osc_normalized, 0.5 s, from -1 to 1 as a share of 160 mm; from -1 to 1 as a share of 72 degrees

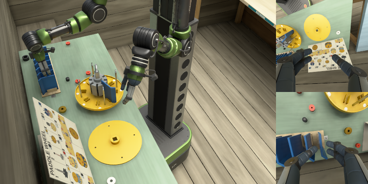R 522 -297 152, -6 17 -98, 32 94 14, 22, tips 0 -20 146, 12 19 147, -12 19 147. L 445 300 392, 26 -23 -94, 64 77 0, 52, tips 0 35 145, 12 -34 146, -12 -34 147. Base. Camera 932 955 1230, -45 -54 -71, -76 65 -1

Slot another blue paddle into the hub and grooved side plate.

[0.002, 0.007, -0.093, -0.001, 0.000, -0.010, 0.65, 0.000, 0.000, 0.000, 0.000, 0.000, 0.000, 0.000, 0.000, 0.000, 0.000, 0.002, -0.001, 0.000, 0.000, 0.000, 0.17, 0.000, 0.000, 0.000, 0.000, 0.000, 0.000, 0.000, 0.000, 0.000, 0.000, 0.000, 0.000]
